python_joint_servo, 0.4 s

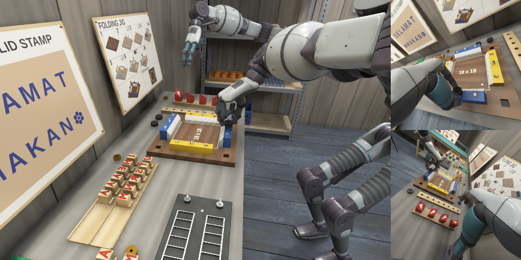R joints 131 74 -80 91 117 -77 -43, 716 -461 210, 0 1 -100, 49 87 1, 119, tips 22 -35 139, 30 150 140, 6 151 141. L joints 146 28 -109 124 64 -82 109, 651 -22 93, 0 -1 -100, -99 -16 1, 15, tips 22 -34 153, 23 -82 155, 9 -56 79. Torso joints 290. Camera 893 695 479, -14 -86 -50, -99 15 1
right.servo_j([2.280, 1.298, -1.394, 1.585, 2.048, -1.351, -0.758])
right.gripper.move(0.119)
right.move_thumb(0.022, -0.035, 0.139)
right.move_index(0.030, 0.150, 0.140)
right.move_middle(0.006, 0.151, 0.141)
left.servo_j([2.554, 0.490, -1.899, 2.171, 1.120, -1.438, 1.903])
left.gripper.move(0.015)
left.move_thumb(0.022, -0.034, 0.153)
left.move_index(0.023, -0.082, 0.155)
left.move_middle(0.009, -0.056, 0.079)
torso.move(0.290)

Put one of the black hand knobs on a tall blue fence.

right.servo_j([2.280, 1.297, -1.394, 1.584, 2.048, -1.351, -0.758])
right.move_thumb(0.021, -0.035, 0.139)
right.move_index(0.030, 0.149, 0.139)
left.servo_j([2.548, 0.491, -1.900, 2.172, 1.112, -1.439, 1.906])
left.gripper.move(0.000)
left.move_thumb(0.024, -0.043, 0.151)
left.move_index(0.024, -0.072, 0.153)
